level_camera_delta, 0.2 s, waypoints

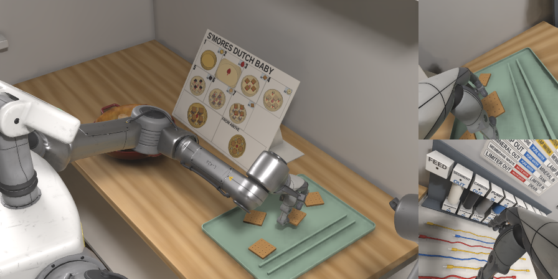R 437 926 850, 0 100 0, 97 0 24, 104, tips 9 -10 133, 25 112 135, 7 113 135, -11 113 131. L 198 1122 1276, 0 100 0, -57 0 -82, 28, tips 14 -19 123, 17 -80 123, 7 -47 72, -11 -45 64. Base. Camera 1163, -1 57 82, 100 1 0

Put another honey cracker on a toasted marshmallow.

R500500500 L499486501500500500485t500496499i500503499m500500500r500501501 B500500500
